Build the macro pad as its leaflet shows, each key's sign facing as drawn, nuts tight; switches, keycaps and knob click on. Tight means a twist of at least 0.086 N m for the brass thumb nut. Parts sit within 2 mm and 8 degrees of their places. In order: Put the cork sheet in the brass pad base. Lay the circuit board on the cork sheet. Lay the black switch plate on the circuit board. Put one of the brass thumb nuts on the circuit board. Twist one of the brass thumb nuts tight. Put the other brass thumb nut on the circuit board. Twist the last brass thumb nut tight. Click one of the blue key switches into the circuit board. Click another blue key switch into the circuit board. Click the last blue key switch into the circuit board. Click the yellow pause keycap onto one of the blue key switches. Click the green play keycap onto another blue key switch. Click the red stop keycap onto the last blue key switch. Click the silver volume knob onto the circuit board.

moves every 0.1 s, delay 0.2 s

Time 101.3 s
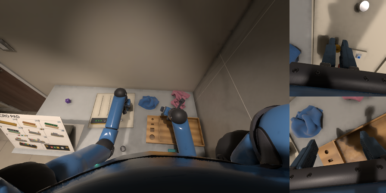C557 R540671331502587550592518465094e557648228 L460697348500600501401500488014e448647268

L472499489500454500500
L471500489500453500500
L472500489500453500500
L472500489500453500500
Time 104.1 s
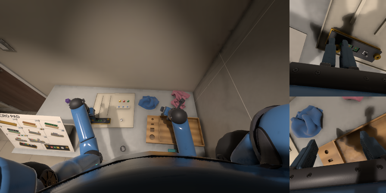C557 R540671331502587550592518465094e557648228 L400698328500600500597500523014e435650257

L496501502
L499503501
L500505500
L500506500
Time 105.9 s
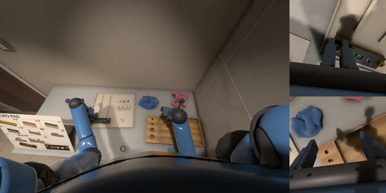C557 R540671331502587550592518465094e557648228 L398701330500600500597500523021e434649259

L500500499
L501500497
L501501496
L501501496
L501500497501500500500
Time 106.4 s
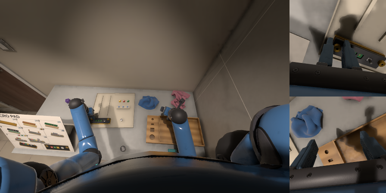C557 R540671331502587550592518465094e557648228 L398701329500600500597500523022e434650258

hold
L500500499
L500500500500500500487
L500500500
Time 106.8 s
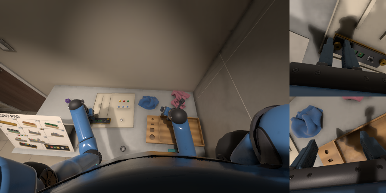C557 R540671331502587550592518465094e557648229 L398701328500600501597500523022e435650257

hold
hold
hold
L500499500500500500494
L500499500500500500504
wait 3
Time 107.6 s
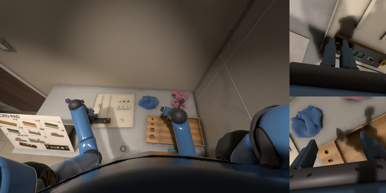C557 R540671331502587550592518465094e557648228 L398701328500600501597500523014e435650257

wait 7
L500499500500523500500
L500499500500546500500
L500499500500553501500
L500499500500554501500
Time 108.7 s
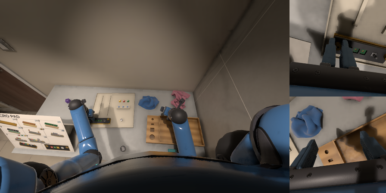C557 R540671331502587550592518465094e557648228 L398701328501600500599500488014e435650257

L500499500500554500500
L500499500500553500500
L500499500500554500500
L500499500500554500500
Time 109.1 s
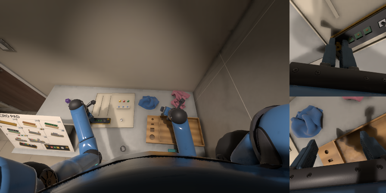C557 R540671331502587550592518465094e557648228 L398701328500600500558500419014e435650257

L500499500500553500500
L500499500500554500500
L500499500500554500500
L500499500500554500500
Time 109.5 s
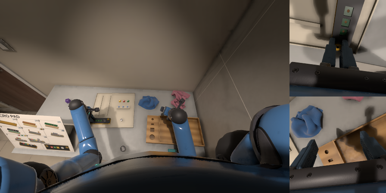C557 R540671331502587550592518465094e557648228 L398701328500600500479500402014e435650257

L500499500500554500500
L500499500500554500500
L500499500500554500500
L500499500500553500500
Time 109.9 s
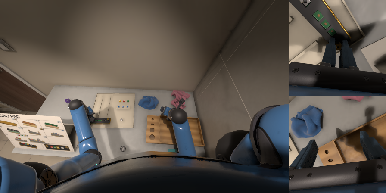C557 R540671331502587550592518465094e557648228 L398701328500600500413500450014e435650257

L500499500500553500500
L500499500500554500500
L500499500501554500500
L500499500501554500500
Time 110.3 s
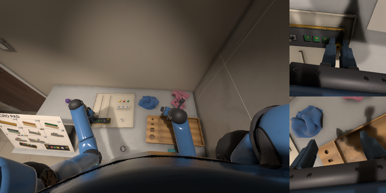C557 R540671331502587550592518465094e557648228 L398701328500600500402500520014e435650257

L500499500500554501500
L500499500500554501500
L500499500500554500500
L500499500500554500500
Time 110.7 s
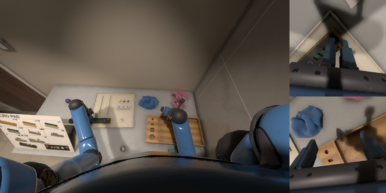C557 R540671331502587550592518465094e557648228 L398701328500600500449500586014e435650257

L500499500501553500500
L500499500501553500510
L500499500500554500507
L500499500500550500500
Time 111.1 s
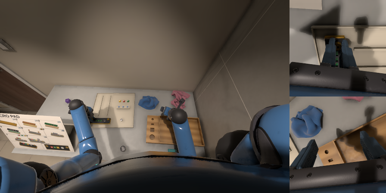C557 R540671331502587550592518465094e557648228 L398701328500600500529500596014e435650257

L500499500500531500500
L500499499500507500500
L500500499500478500500
L500500499500456500500
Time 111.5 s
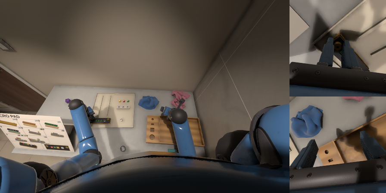C557 R540671331502587550592518465094e557648228 L398701328500600500577500564021e435650257

L500500500500447500500
L501500500500446500500
L501500500500446500500
L500499500500446500500
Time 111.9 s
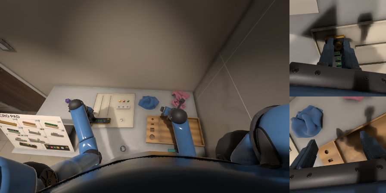C557 R540671331502587550592518465094e557648228 L398701328500600500511500599021e435650257

L500499500500446500500
L500500500500446500500
L500500500500446500500
L500500500500446500500
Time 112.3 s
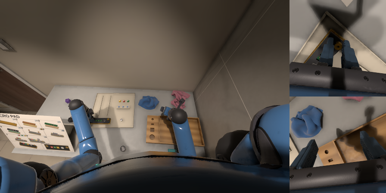C557 R540671331502587550592518465094e557648228 L398701328500600500434500575021e435650257

L500500500500446499500
L500500500500446499500
L500499500500446500500
L500499500500446500500
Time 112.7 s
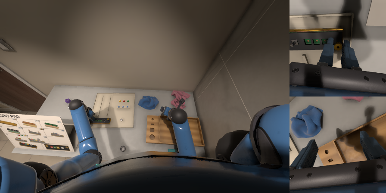C557 R540671331502587550592518465094e557648228 L398701328500600500401500511021e435650257

L500500499500446500500
L500500500500446500500
L500499500500446499500
L500499500500446499500
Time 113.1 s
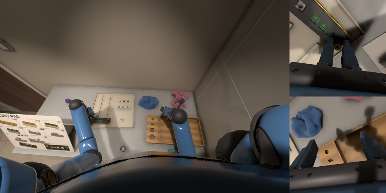C557 R540671331502587550592518465094e557648228 L398701328500600500432500426021e435650257

L500500500500446500500
L500500500500446500500
L500500500500446500500
L500500500500446500500
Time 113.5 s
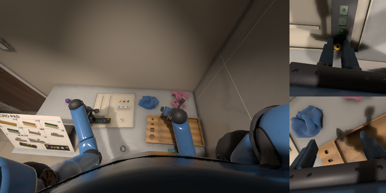C557 R540671331502587550592518465094e557648228 L398701328500600500499500400021e435650257

L500500500500446500500
L500499500500446500500
L500499500500446500500
L500500500500446500488
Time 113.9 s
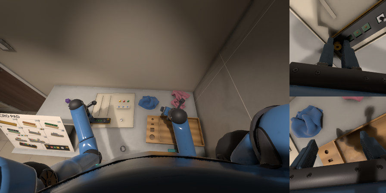C557 R540671331502587550592518465094e557648228 L398701328500600500573500432021e435650257

L500500499500446500500
L500500499500449500500
L500500500500469500500
L500500500500490500500
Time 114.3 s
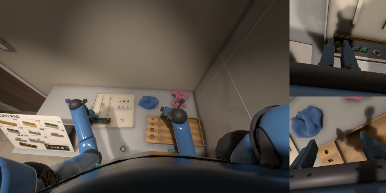C557 R540671331502587550592518465094e557648228 L398701328500600500598500518014e435650257

hold
L500500500500500500495
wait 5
L500501500
hold
hold
L500501500500523500500
L500501500500547500500
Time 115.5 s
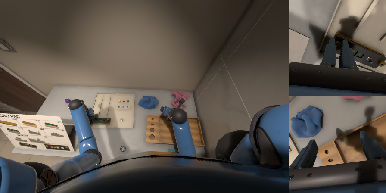C557 R540671331502587550592518465094e557648229 L398701328500600500596500526014e435650257

L500501500500554500500
L500501500500554500500
L500501500500555500500
L500501500500555500500
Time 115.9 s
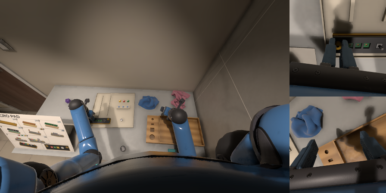C557 R540671331502587550592518465094e557648229 L398701328500600500596500471014e435650257

L501501500500555500500
L501501500500554500500
L501501500500554500500
L501501499500555500500
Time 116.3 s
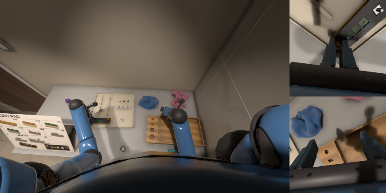C557 R540671331502587550592518465094e557648229 L398701328500600500543500410014e435650257

L501501499500555500500
L501501499500555500500
L501501499500554500500
L501501499499554500500
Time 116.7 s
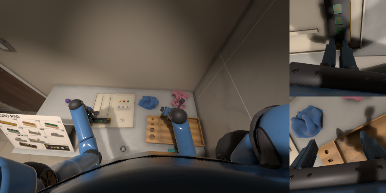C557 R540671330502587550592518465094e557648228 L398701328500600501452501412014e435650257

L501501499499555500500
L501501499500555500500
L500501499500554500500
L500501499500554500500
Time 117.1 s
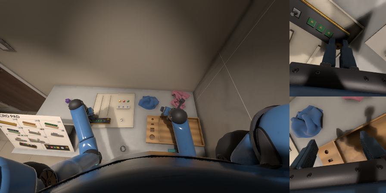C557 R540671331502587550592518465094e557648228 L398701328500600501406500467014e435650257

L500501499500554500500
L500501499500554501500
L500501499500554501500
L500501499500554500500
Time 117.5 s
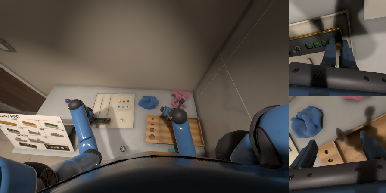C557 R540671331502587550592518465094e557648228 L398701328501600501418500557014e435650257

L500501499500554500500
L500501499500554501500
L499501499500554501500
L499501499500554500510
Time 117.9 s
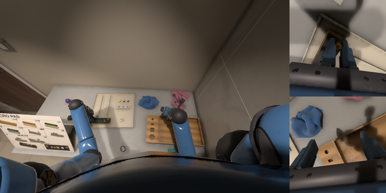C557 R540671331502587550592518465094e557648228 L398701328501600500488500599014e435650257

L499501499500554500507
L500501500500550500500
L500501500500531500500
L499500500500506501500
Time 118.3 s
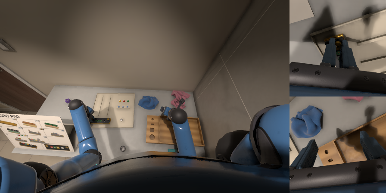C557 R540671331502587550592518465094e557648228 L398701328501600500565500576017e434650257

L500499500500478501500
L501499500500456500500
L500499500500447500500
L499500500500446500500
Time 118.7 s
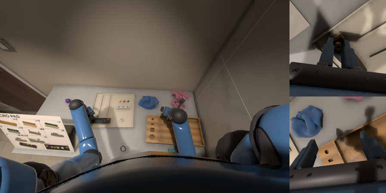C557 R540671331502587550592518465094e557648228 L398701328500600500559500581021e435650257

L500500500500446500500
L500500500500446500500
L500500500500446500500
L500500500500446500500
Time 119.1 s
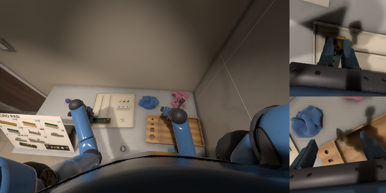C557 R540671331502587550592518465094e557648228 L398701328500600500490500600021e435650257

L500499500500446500500
L500499500500446500500
L500500500500446500500
L500500499500446500500
